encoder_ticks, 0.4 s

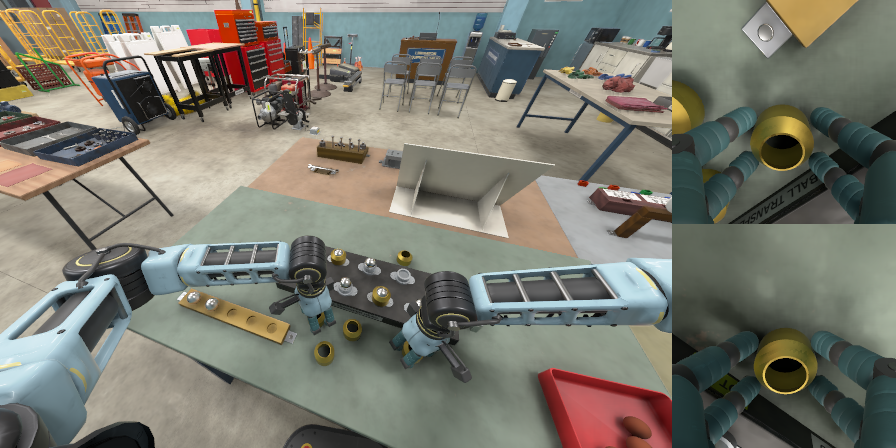R joints 101 44 -123 131 -102 66 144, 327 -139 874, 0 0 -100, -54 84 0, 35, tips 19 -25 131, 19 26 131, -19 26 131, -19 -26 131. L joints 66 39 -85 118 -112 89 115, 373 95 874, 0 0 -100, 80 60 0, 36, tips 19 26 131, 19 -27 131, -19 -27 131, -19 27 131. Torso joints 715. Base. Camera 136 11 1419, 72 10 -69, 14 -99 0
3192,2552,644,3536,891,2795,3689,35,19,-25,131,19,26,131,-19,26,131,-19,-26,131,2796,2492,1077,3386,777,3063,3351,36,19,26,131,19,-27,131,-19,-27,131,-19,27,131,715,0,0,2048

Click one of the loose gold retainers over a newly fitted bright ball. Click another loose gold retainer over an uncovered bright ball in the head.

3183,2550,639,3532,878,2789,3691,25,19,-23,131,19,19,131,-19,25,131,-19,-18,131,2790,2492,1072,3383,768,3056,3350,24,19,22,131,19,-19,131,-19,-23,131,-19,19,131,715,0,0,2048
